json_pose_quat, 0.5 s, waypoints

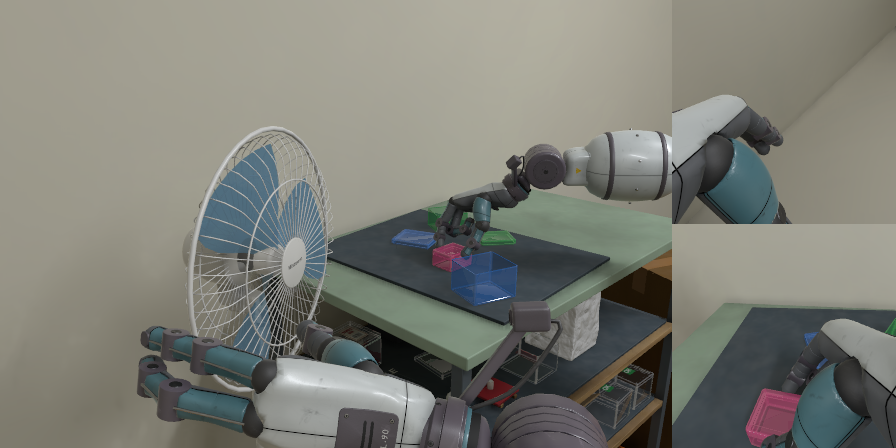R 813 -497 51, 21 53 -82, 92 -39 -1, 33, tips 22 20 153, 22 92 154, 9 55 81. L 712 366 283, 92 -40 -2, -39 -89 -24, 119, tips 21 14 152, 30 -130 154, 6 -130 154. Base. Camera 420 722 537, 46 -83 -32, -88 -48 -3
{"right": {"position": [0.813, -0.497, 0.051], "rotation": [0.172, -0.795, -0.526, -0.247], "gripper": 0.033, "thumb": [0.022, 0.020, 0.153], "index": [0.022, 0.092, 0.154], "middle": [0.009, 0.055, 0.081]}, "left": {"position": [0.712, 0.366, 0.283], "rotation": [0.057, 0.677, -0.229, 0.697], "gripper": 0.119, "thumb": [0.021, 0.014, 0.152], "index": [0.030, -0.130, 0.154], "middle": [0.006, -0.130, 0.154]}, "base": [0.000, 0.000, 0.000]}

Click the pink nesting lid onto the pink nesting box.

{"right": {"position": [0.813, -0.497, 0.046], "rotation": [0.172, -0.796, -0.526, -0.246], "gripper": 0.018, "thumb": [0.022, 0.026, 0.152], "index": [0.023, 0.086, 0.153]}, "left": {"position": [0.713, 0.366, 0.283]}}
